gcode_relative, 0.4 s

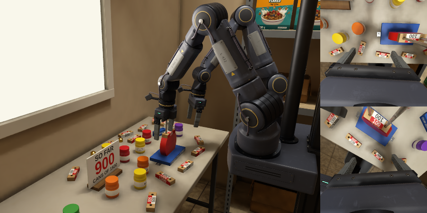R 382 -47 192, 11 8 -99, 60 -80 0, 107. L 445 135 181, 8 0 -100, -6 -100 -1, 107. Base. Camera -18 1068 626, 44 -85 -30, -89 -46 1

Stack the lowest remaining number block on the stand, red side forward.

T1 G91 G1 X-11.5 Y-43.6 Z19.2 A-3.7 B4.8 C31.4 S107.1
T2 G91 G1 X-66.4 Y-46.6 Z-64.5 A0.0 B3.8 C-4.6 S107.0
